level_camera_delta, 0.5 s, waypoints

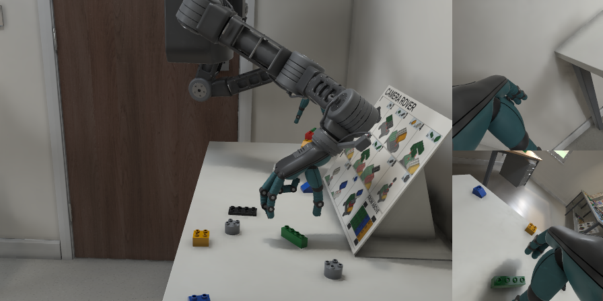R 139 384 872, -1 100 0, -100 -1 -5, 79, tips 14 0 124, 24 93 126, 7 94 126, -10 40 65. L 332 408 1757, 1 100 0, -98 1 18, 96, tips 15 12 123, 21 -106 124, 4 -106 125, -13 -107 122. Base. Camera 449, 0 29 96, 100 -1 0

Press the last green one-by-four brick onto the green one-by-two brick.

R499501504500442500500t500499500i500500500m500501500r500500500 B500500500
